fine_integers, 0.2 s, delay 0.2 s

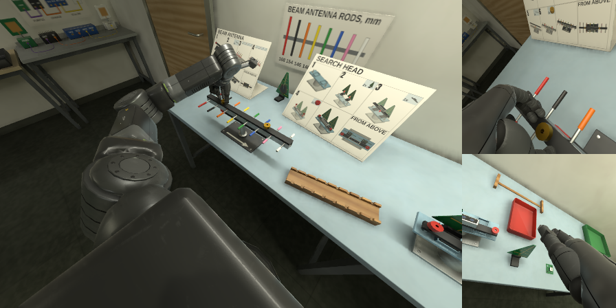R 297 -480 322, -8 -7 -99, 92 -39 -5, 30, tips 56 104 75, 27 143 97, 4 153 102, -18 144 97, -40 123 85. L 472 519 148, -1 0 -100, -39 -92 1, 43, tips 15 -18 124, 23 -76 125, 6 -76 125, -10 -40 66, -22 -40 59. Base. Head 45 50. Camera 62 54 542, 42 45 -79, 70 -71 -3
29714,-47967,32226,26075,17243,-1636,2957,5559,10387,7456,2659,14348,9719,433,15342,10224,-1766,14442,9730,-3973,12305,8504,47194,51915,14809,30735,-6304,-113,4287,1543,-1788,12398,2328,-7569,12514,604,-7580,12501,-984,-4042,6610,-2152,-3956,5908,0,0,0,7800,8803

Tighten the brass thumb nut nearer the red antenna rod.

29724,-47986,32216,26077,17243,-1612,2947,5599,10364,7447,2662,14344,9724,434,15339,10229,-1760,14437,9735,-3985,12332,8472,47145,51902,14835,30734,-6299,-124,3453,1543,-2188,12398,2328,-7169,12514,604,-7180,12501,-987,-4054,6595,-2096,-3962,5861,4,-14,-3,7799,8801
